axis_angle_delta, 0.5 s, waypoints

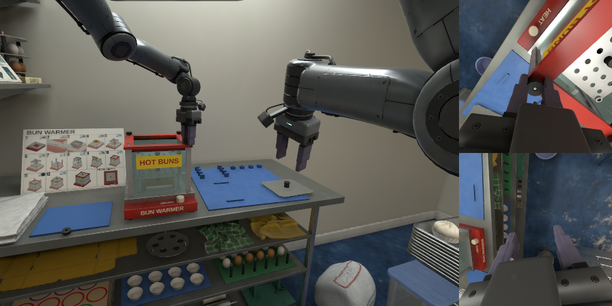R 295 -226 319, 34 0 -94, -67 -70 -24, 56. L 593 138 280, 0 0 -100, 52 85 0, 25. Base. Camera -331 -153 482, 96 13 -25, 15 -99 5

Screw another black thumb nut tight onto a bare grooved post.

right position: 0.0 0.0 0.0
left position: 0.0 -0.1 0.1; rotation: 0.00 0.00 -1.00 25.5; gripper: 1.9
base: 0.0 0.0 0.0
